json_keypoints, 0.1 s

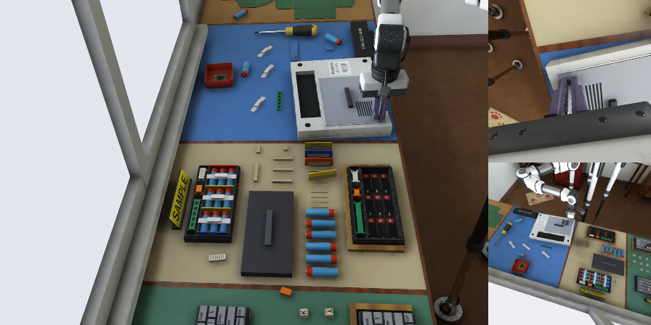R 424 294 813, 0 1 -100, 69 72 1, 8. Base. Camera -135 1232 1679, 56 -46 -69, -69 -72 -8
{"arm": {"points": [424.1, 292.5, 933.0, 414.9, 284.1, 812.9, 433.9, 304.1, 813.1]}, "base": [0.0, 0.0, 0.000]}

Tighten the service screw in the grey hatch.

{"arm": {"points": [424.1, 292.7, 933.0, 409.8, 277.7, 812.9, 438.9, 308.7, 813.1]}}
